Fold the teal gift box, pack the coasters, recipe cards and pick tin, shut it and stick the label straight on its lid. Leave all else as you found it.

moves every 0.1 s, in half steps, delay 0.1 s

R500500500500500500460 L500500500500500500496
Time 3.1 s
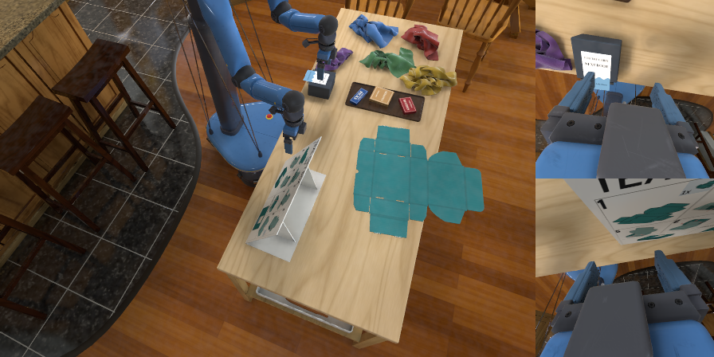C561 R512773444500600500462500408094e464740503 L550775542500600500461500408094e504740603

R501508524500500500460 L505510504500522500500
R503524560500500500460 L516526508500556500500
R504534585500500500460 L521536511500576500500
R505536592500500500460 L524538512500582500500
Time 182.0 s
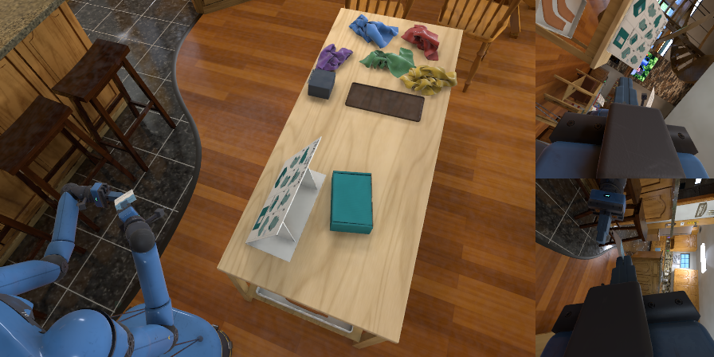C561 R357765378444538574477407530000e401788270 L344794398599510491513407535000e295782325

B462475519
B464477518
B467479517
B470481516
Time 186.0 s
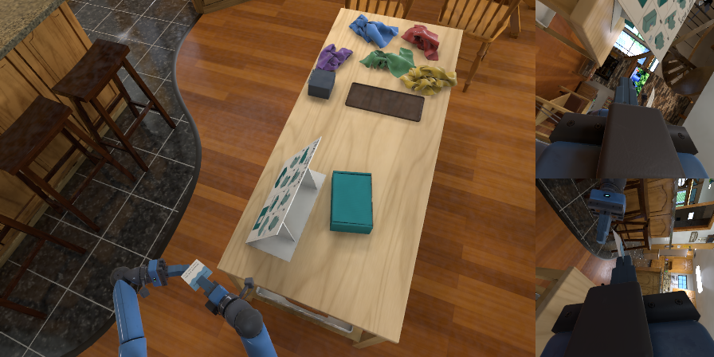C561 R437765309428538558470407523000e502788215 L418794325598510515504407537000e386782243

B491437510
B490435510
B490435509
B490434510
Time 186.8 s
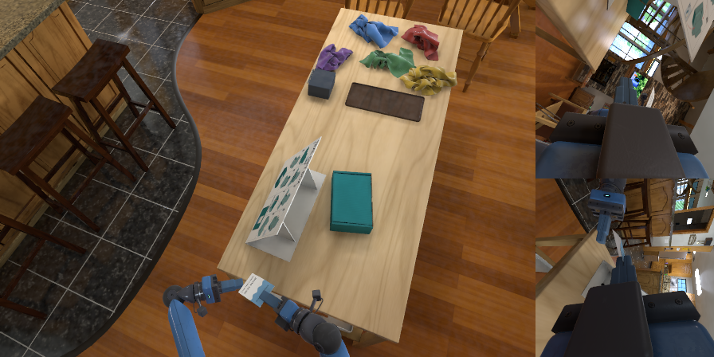C561 R486765297424538553469407522000e557788207 L467794312597510521501407537000e440782228

B490433510
B490433510
B490434510
B490435510
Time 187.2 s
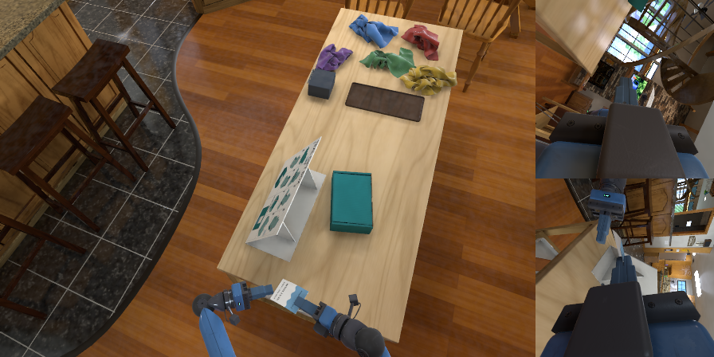C561 R512765292423538551469407521000e585788205 L493794307597510524500407537000e468782222

B491436510
B491436510
B491437510
B491438509
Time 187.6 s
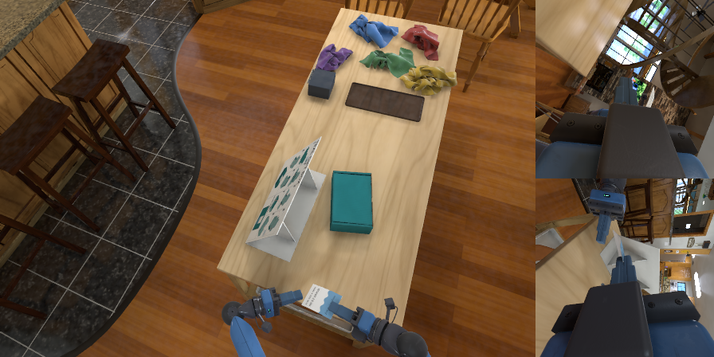C561 R537765289421538549468407520000e613788203 L517794303596510527499407537000e495782217

B491439509
B491441509
B491442509
L498500500 B492443508
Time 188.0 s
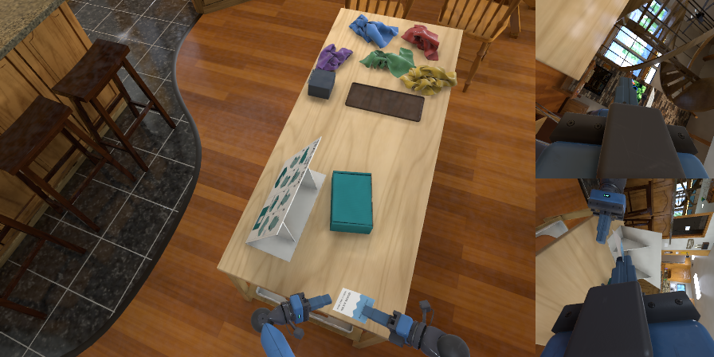C561 R561765286420538546467407519000e639788202 L540794299595510530498407537000e521782213

B492446508
B492448508
B492450508
B493452507
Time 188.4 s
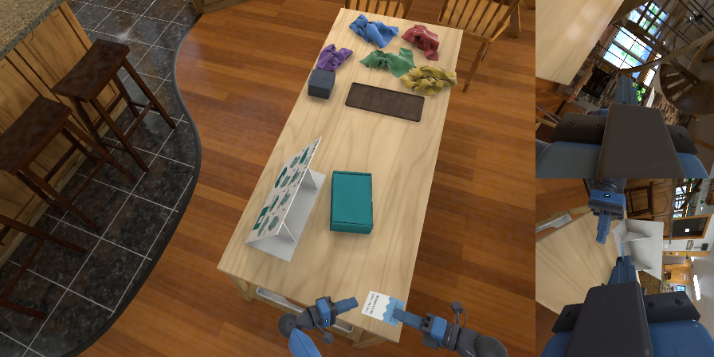C561 R582765284419538544467407518000e663788202 L561794297594510532497407537000e544782210

B493454507
B494456507
B494458506
B494461506
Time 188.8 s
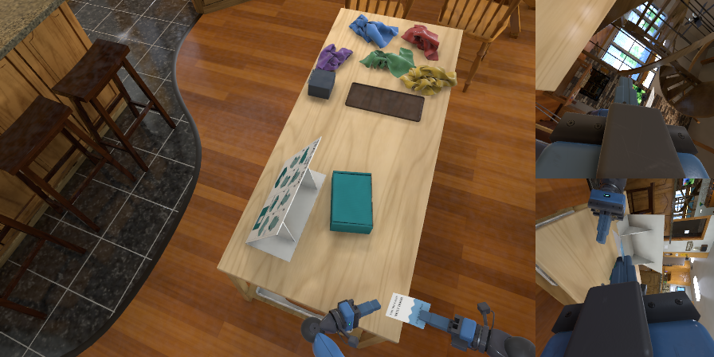C561 R599765282418538543467407517000e682788203 L578794295594510534497407537000e563782208

B494464506
B495467505
B496469504
B496472504
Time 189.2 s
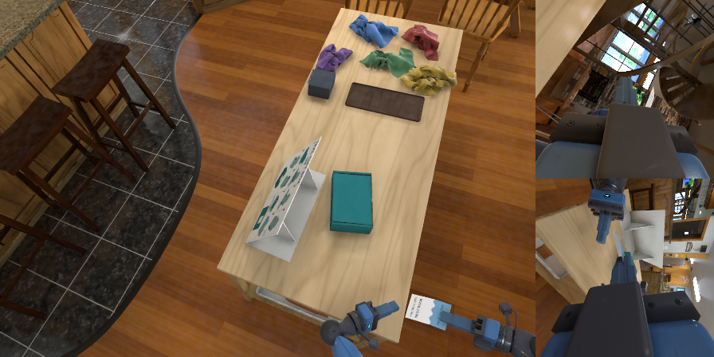C561 R613765281417538541466407517000e698788203 L592794294593510535496407537000e579782206

B496475504
B496478503
B497481503
B498485503
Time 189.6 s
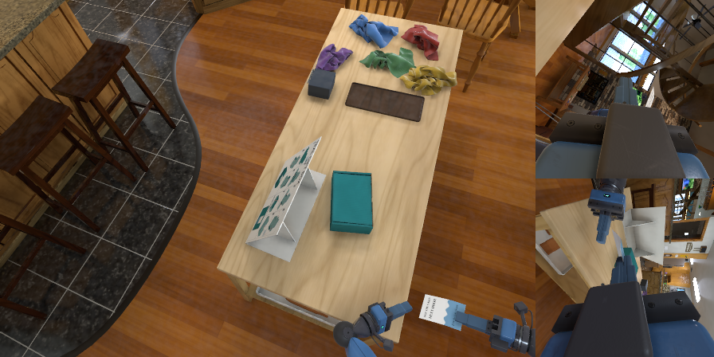C561 R623765281417538540466407516000e709788204 L601794293593510536496407537000e590782206

B498488502
B498490501
B499493501
hold
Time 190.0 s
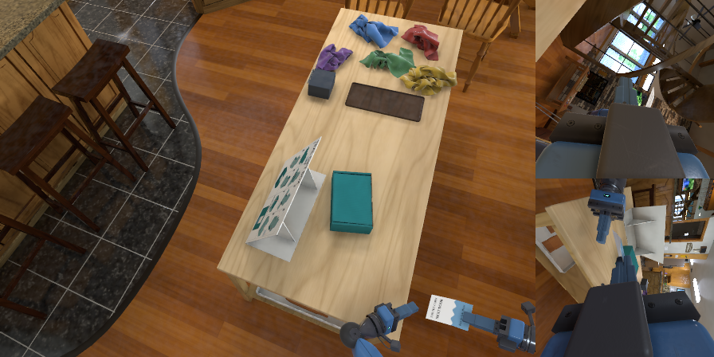C561 R627765281416538540466407516000e715788204 L606794293592510537495407537000e596782205

B501498501
B505497503
B510493507
B516490511
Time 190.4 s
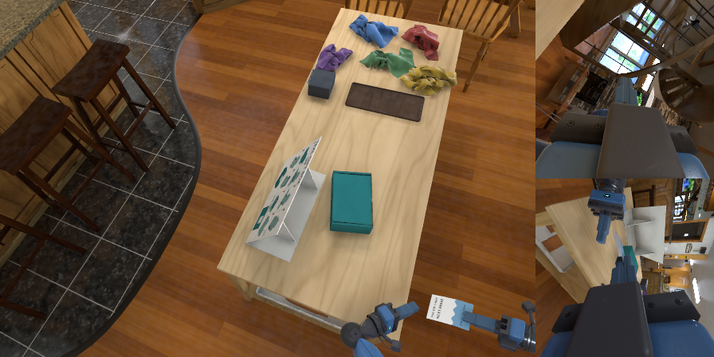C561 R627765282416538539466407516000e716788205 L605794293592510538495407537000e597782206

B521486514
B525484517
B529482520
B532480523
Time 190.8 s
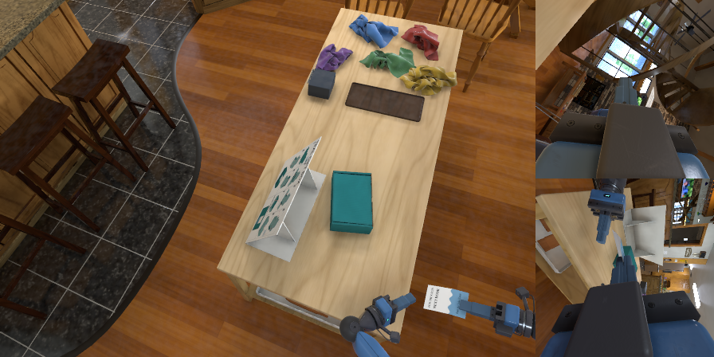C561 R626765290414538535465407514000e718788217 L604794301590510542493407537000e599782212

B535478524
B537476526
B538476527
B539476527
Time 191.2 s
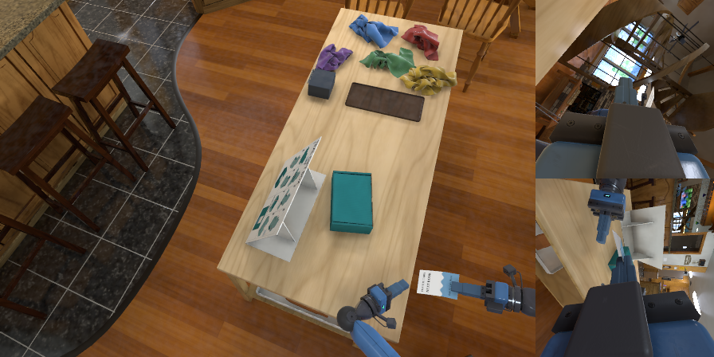C561 R624765304412538529464407511000e721788236 L601794313587510549490407536000e602782223

B539476527
B538476527
B536477525
B534478523
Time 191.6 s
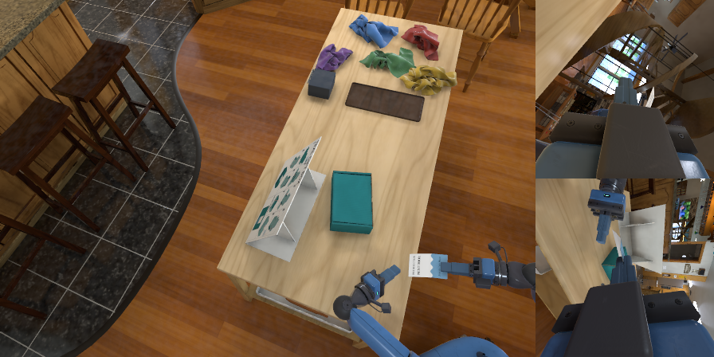C561 R619765318410538521463407509000e722788259 L596794325582510556487407535000e605782236

B531480522
B528482520
B524485517
B519488513
